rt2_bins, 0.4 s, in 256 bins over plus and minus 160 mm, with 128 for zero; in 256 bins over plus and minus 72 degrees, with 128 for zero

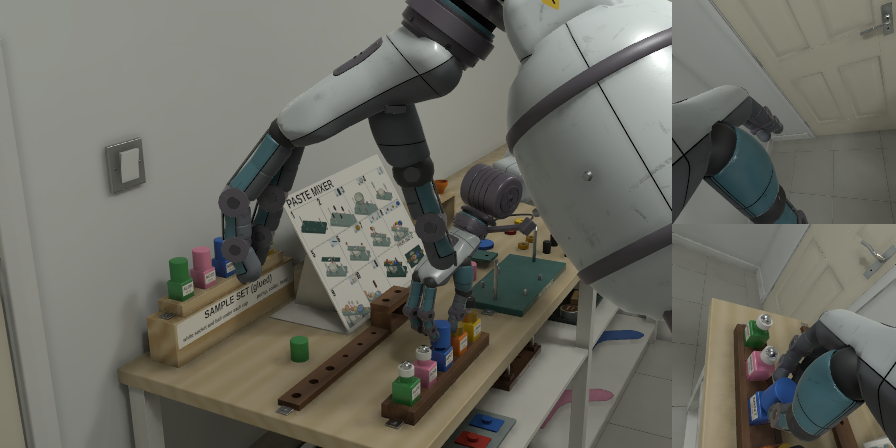R 556 -349 103, 2 1 -100, 86 52 2, 24, tips 22 36 153, 33 82 154, 8 80 154. L 698 398 518, 0 0 -100, -100 0 0, 119, tips 21 14 152, 30 -130 154, 6 -130 154. Base. Camera 681 991 733, 4 -95 -31, -100 -3 -3

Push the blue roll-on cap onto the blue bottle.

0 128 128 114 128 128 128 235 128 131 126 128 126 127 128 126 128 128 128 128 128 128 128 0 128 128 128 128 128 128 128 128 128 128 128 128
